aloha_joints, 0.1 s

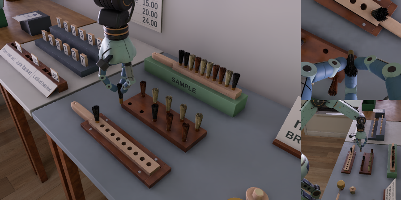R joints 6 29 91 1 52 -71, 523 -51 104, 0 0 -100, 43 90 0, 13, tips 0 -15 146, 12 7 146, -13 7 146. Torso joints 271. Base. Camera -11 -342 507, 75 28 -60, 36 -93 1
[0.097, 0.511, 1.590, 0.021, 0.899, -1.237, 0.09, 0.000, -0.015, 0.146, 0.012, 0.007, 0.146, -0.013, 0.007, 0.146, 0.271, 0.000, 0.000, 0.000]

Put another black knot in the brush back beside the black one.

[0.083, 0.406, 1.800, 0.020, 0.800, -1.224, 0.00, 0.000, -0.010, 0.143, 0.006, 0.003, 0.142, -0.006, 0.003, 0.143, 0.271, 0.000, 0.000, 0.000]
